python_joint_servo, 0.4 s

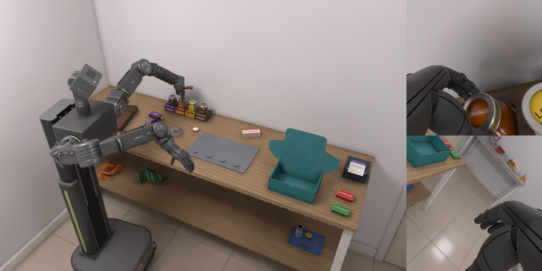R joints 124 26 -112 95 85 -67 71, 575 -65 311, 0 0 -100, 100 0 0, 81, tips 13 -10 103, 18 89 104, 3 90 105, -11 90 102, -24 88 86. L joints -1 112 -56 71 90 -45 98, 210 796 111, 0 0 -100, 37 -93 -1, 47, tips 13 -9 104, 20 -69 105, 5 -69 105, -8 -34 51, -17 -33 46. Torso joints 751. Base. Camera 1091 -1154 1348, -29 76 -59, 94 34 -2
right.servo_j([2.165, 0.458, -1.958, 1.665, 1.480, -1.168, 1.235])
right.gripper.move(0.081)
right.move_thumb(0.013, -0.010, 0.103)
right.move_index(0.018, 0.089, 0.104)
right.move_middle(0.003, 0.090, 0.105)
right.move_ring(-0.011, 0.090, 0.102)
right.move_little(-0.024, 0.088, 0.086)
left.servo_j([-0.015, 1.949, -0.984, 1.243, 1.572, -0.781, 1.706])
left.gripper.move(0.047)
left.move_thumb(0.013, -0.009, 0.104)
left.move_index(0.020, -0.069, 0.105)
left.move_middle(0.005, -0.069, 0.105)
left.move_ring(-0.008, -0.034, 0.051)
left.move_little(-0.017, -0.033, 0.046)
torso.move(0.751)
base.move(0.000, 0.000, 0.000)

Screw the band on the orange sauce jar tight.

right.servo_j([2.166, 0.459, -1.958, 1.668, 1.480, -1.169, 1.236])
left.servo_j([0.542, 1.990, -1.461, 1.290, 1.899, -0.319, 0.549])
left.gripper.move(0.033)
left.move_thumb(0.012, -0.015, 0.104)
left.move_index(0.019, -0.066, 0.105)
left.move_middle(0.006, -0.065, 0.105)
left.move_ring(-0.008, -0.035, 0.048)
left.move_little(-0.018, -0.034, 0.044)
